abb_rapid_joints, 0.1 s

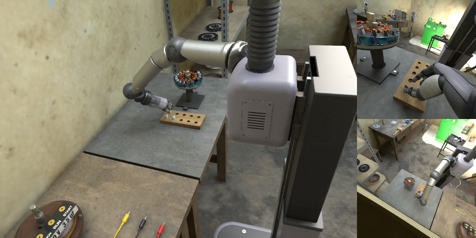R joints 96 18 19 54 134 92 32, 459 -320 864, -8 -55 -83, -99 14 0, 8, tips 13 25 104, 13 54 105, 5 37 62, -8 33 56. Torso joints 817. Base. Camera 27 625 1586, 30 -73 -61, -95 -30 -11
MoveAbsJ [95.6,17.6,19.3,53.7,133.5,92.2,32.0], vmax, fine, tool0;
g_MoveTo 7.9;
Set_thumb [12.6,24.8,104.4];
Set_index [12.8,54.0,105.3];
Set_middle [5.2,36.6,61.9];
Set_ring [-7.9,33.2,55.9];
Set_torso [816.5];
Set_base [0.0,0.0,0.0];

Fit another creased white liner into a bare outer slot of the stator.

MoveAbsJ [92.1,17.6,19.1,50.0,132.9,91.4,30.4], vmax, fine, tool0;
Set_thumb [12.4,24.9,104.4];
Set_index [12.5,53.8,105.3];
Set_middle [5.2,35.9,61.5];
Set_ring [-7.9,33.3,56.1];
Set_base [0.1,0.0,0.0];
